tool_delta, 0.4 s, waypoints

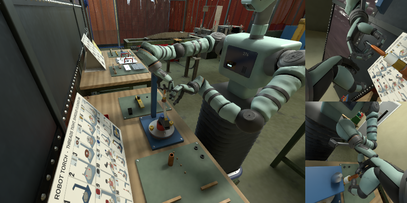R 65 338 608, -2 100 1, 87 2 -50, 7, tips 14 25 90, 15 53 91, 6 36 62. L 99 341 532, -59 55 -60, 38 84 39, 35, tips 13 -16 105, 20 -63 105, 5 -63 105. Base. Camera 624, 1 55 84, 100 -1 0

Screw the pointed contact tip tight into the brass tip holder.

R500500500500500503494t500504500i500494500m500500500 L499500500t500501500i500500500m500500500 B500500500
